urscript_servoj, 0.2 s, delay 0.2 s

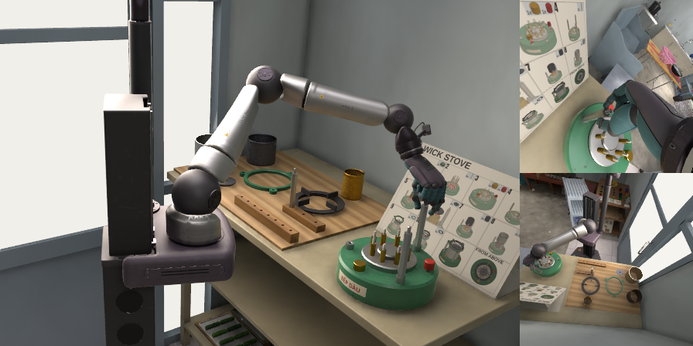R joints -44 51 -71 80 25 54 43, 638 -48 194, -1 2 -100, 50 -87 -2, 12, tips 15 27 124, 16 66 125, 7 44 67, -10 42 59, -22 40 54. Torso joints 616. Base. Camera -98 -1204 776, 23 90 -37, 97 -22 6
servoj([-0.7665, 0.8980, -1.2423, 1.3899, 0.4278, 0.9387, 0.7584])
rq_move(222)
set_thumb([0.015, 0.027, 0.124])
set_index([0.016, 0.066, 0.125])
set_middle([0.007, 0.044, 0.067])
set_ring([-0.010, 0.042, 0.059])
set_little([-0.022, 0.040, 0.054])
set_torso([0.616])
set_base([0.000, 0.000, 0.0000])

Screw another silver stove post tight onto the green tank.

servoj([-0.3164, 0.5042, -0.5988, 1.5697, 0.6146, 0.5613, -0.4808])
rq_move(220)
set_thumb([0.016, 0.027, 0.124])
set_index([0.015, 0.066, 0.125])
set_middle([0.007, 0.045, 0.071])
set_ring([-0.010, 0.040, 0.066])
set_little([-0.021, 0.040, 0.059])
set_base([0.000, 0.000, 0.0002])
